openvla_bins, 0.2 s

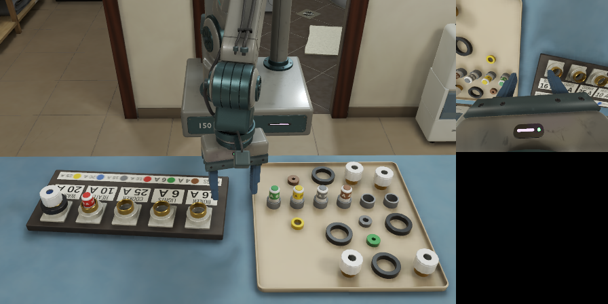R 12 70 848, 1 78 63, -98 14 -16, 64. Base. Camera 710, -1 -77 -64

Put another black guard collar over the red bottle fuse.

164 130 125 128 120 122 148 128 128 128
